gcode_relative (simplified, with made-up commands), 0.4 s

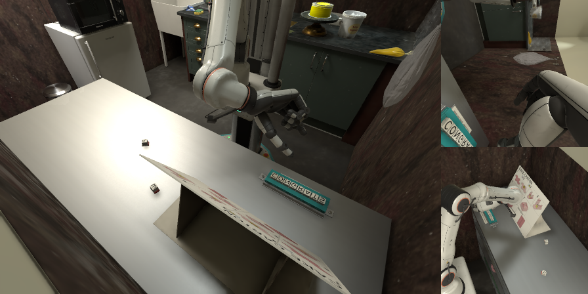R 388 424 168, -2 77 -63, -100 -1 2, 54, tips 21 15 177, 21 118 178, 9 62 105, -14 57 94, -31 55 85. Base. Camera 869 496 585, -57 -40 -72, -58 81 1

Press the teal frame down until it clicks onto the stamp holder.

G91 G1 X-0.8 Y-1.3 Z-0.3 A0.0 B0.0 C0.0 S54.2
